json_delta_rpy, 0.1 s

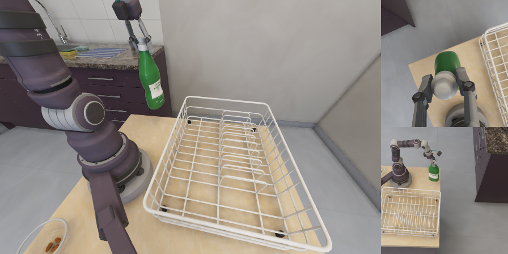R 204 156 307, 27 21 -94, 62 -79 0, 29. Camera 50 -274 392, 44 58 -68, 80 -61 0

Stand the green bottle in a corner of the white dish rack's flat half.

{"arm": {"position": {"x": 10.7, "y": -15.1, "z": 9.1}, "rotation": {"roll": 0.2, "pitch": 0.1, "yaw": -4.0}, "grip": 0.00}}
